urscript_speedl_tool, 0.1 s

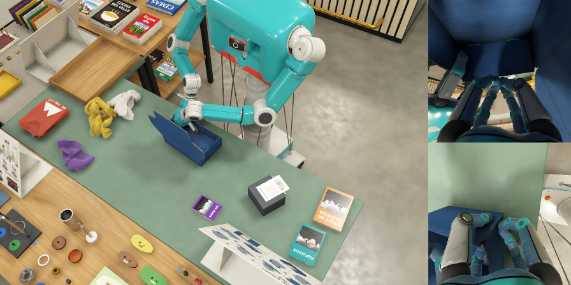R -254 1470 1156, -22 94 -26, 97 23 2, 19, tips 0 -25 122, 6 0 117, 0 7 118, -21 0 121. L -300 1402 1093, -54 76 35, -11 35 -93, 0, tips 0 6 123, 8 0 123, 0 -6 124, -8 0 124. Base. Camera 1501, -7 82 57, 100 8 0

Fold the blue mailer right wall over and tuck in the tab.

speedl(in_tool([0.000, 0.000, 0.000, 0.00, 0.00, 0.00]), a=5) # right
rq_move(247) # right
set_thumb([0.000, 0.000, 0.000]) # right
set_index([0.000, 0.000, 0.000]) # right
set_middle([0.000, 0.000, 0.000]) # right
set_ring([0.000, 0.000, 0.000]) # right
speedl(in_tool([-0.031, -0.012, 0.015, -0.02, -0.02, -0.07]), a=5) # left
rq_move(255) # left
set_thumb([0.000, 0.000, 0.000]) # left
set_index([0.000, 0.000, 0.000]) # left
set_middle([0.000, 0.000, 0.000]) # left
set_ring([0.000, 0.000, 0.000]) # left
set_base([0.000, 0.000, 0.00])
